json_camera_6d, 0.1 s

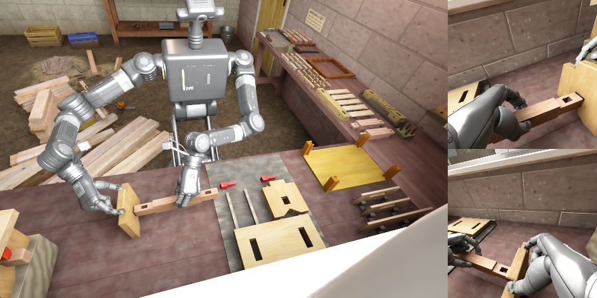R -337 170 685, 59 41 70, 26 72 -64, 44, tips 18 5 125, 17 84 125, 7 45 63, -10 43 56, -22 42 51. L -168 182 763, -45 71 53, -25 -68 69, 20, tips 15 -27 124, 23 -63 125, 6 -62 125, -10 -43 56, -22 -42 51. Base. Camera 792, 8 -68 -73
{"right": {"position": [-0.337, 0.170, 0.685], "rotation": [0.768, -0.556, -0.318, 0.255, 0.721, -0.645], "gripper": 0.044, "thumb": [0.018, 0.005, 0.125], "index": [0.017, 0.084, 0.125], "middle": [0.007, 0.045, 0.063], "ring": [-0.010, 0.043, 0.056], "little": [-0.022, 0.042, 0.051]}, "left": {"position": [-0.168, 0.182, 0.763], "rotation": [-0.857, -0.183, -0.481, -0.246, -0.676, 0.695], "gripper": 0.020, "thumb": [0.015, -0.027, 0.124], "index": [0.023, -0.063, 0.125], "middle": [0.006, -0.062, 0.125], "ring": [-0.010, -0.043, 0.056], "little": [-0.022, -0.042, 0.051]}, "base": [0.000, 0.000, 0.000]}

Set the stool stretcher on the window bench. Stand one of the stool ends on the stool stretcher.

{"right": {"position": [-0.337, 0.175, 0.692], "rotation": [0.772, -0.550, -0.319, 0.257, 0.728, -0.635], "gripper": 0.029, "thumb": [0.016, 0.033, 0.122], "index": [0.018, 0.058, 0.121], "middle": [0.007, 0.045, 0.063], "ring": [-0.010, 0.043, 0.056], "little": [-0.022, 0.042, 0.051]}, "left": {"position": [-0.175, 0.184, 0.761], "rotation": [-0.857, -0.182, -0.482, -0.247, -0.676, 0.694], "gripper": 0.006, "thumb": [0.018, -0.054, 0.115], "index": [0.022, -0.051, 0.121], "middle": [0.005, -0.049, 0.120], "ring": [-0.010, -0.043, 0.056], "little": [-0.021, -0.042, 0.051]}, "base": [0.000, 0.000, 0.000]}
